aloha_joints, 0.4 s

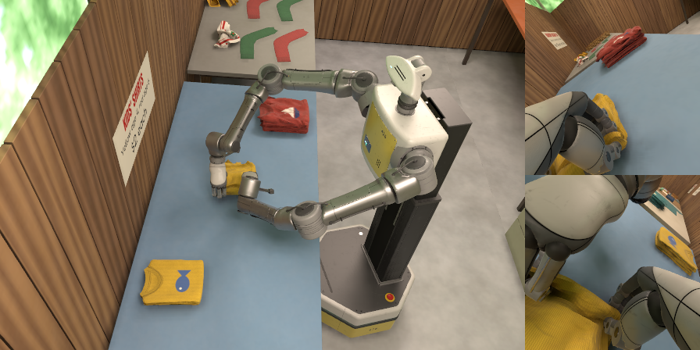R joints 69 48 -88 82 105 -42 -42, 676 -197 17, -3 -14 -99, 20 97 -14, 2, tips 19 48 129, 24 65 134, 7 66 134, -11 65 132. L joints 70 16 -95 61 -47 35 104, 549 -170 19, -3 -14 -99, 19 97 -14, 2, tips 19 -48 129, 24 -66 134, 6 -66 134, -12 -66 131. Torso joints 742. Base. Camera 877 1109 1590, -19 -64 -74, -97 23 4
[1.218, 0.288, -1.649, 1.071, -0.813, 0.615, 1.820, 0.02, 0.019, -0.048, 0.129, 0.024, -0.066, 0.134, 0.006, -0.066, 0.134, -0.012, -0.066, 0.131, 1.206, 0.843, -1.537, 1.437, 1.839, -0.727, -0.738, 0.02, 0.019, 0.048, 0.129, 0.024, 0.065, 0.134, 0.007, 0.066, 0.134, -0.011, 0.065, 0.132, 0.742, 0.000, 0.000, 0.000]

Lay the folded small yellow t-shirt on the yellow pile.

[1.220, 0.271, -1.653, 1.056, -0.811, 0.615, 1.823, 0.00, 0.022, -0.078, 0.112, 0.022, -0.042, 0.124, 0.005, -0.053, 0.129, -0.012, -0.062, 0.131, 1.198, 0.853, -1.533, 1.437, 1.842, -0.731, -0.751, 0.00, 0.022, 0.078, 0.112, 0.022, 0.041, 0.124, 0.006, 0.053, 0.129, -0.011, 0.061, 0.132, 0.741, 0.000, 0.000, 0.000]
